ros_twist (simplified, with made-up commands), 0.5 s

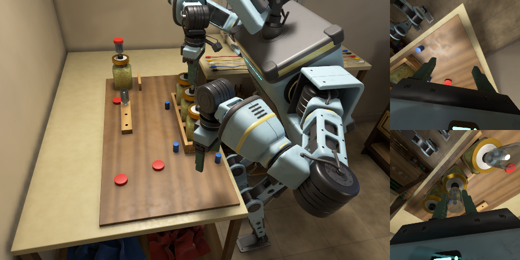R 377 -47 232, 1 0 -100, 51 86 1, 33. L 403 293 161, 0 1 -100, 70 72 1, 86. Base. Camera 595 833 735, -20 -74 -64, -97 22 5

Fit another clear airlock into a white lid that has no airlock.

right_twist: {linear: {x: 0.000, y: 0.001, z: -0.018}, angular: {x: 0.00, y: 0.00, z: 0.00}}
right_gripper: {position: 0.019}
left_twist: {linear: {x: 0.000, y: 0.000, z: 0.000}, angular: {x: 0.00, y: 0.00, z: 0.00}}
left_gripper: {position: 0.086}
cmd_vel: {linear: {x: 0.000, y: 0.000}, angular: {z: 0.000}}
